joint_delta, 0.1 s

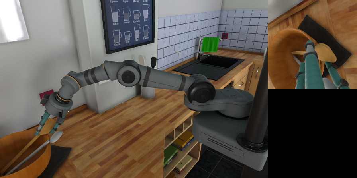R joints -47 4 67 40 -12 41 8, 677 585 172, 46 41 -79, 48 -86 -17, 63. Torso joints 874. Base. Camera -132 765 686, 65 -63 -42, -71 -71 -4

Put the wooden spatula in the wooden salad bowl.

R498502496509501494502523 B500500500
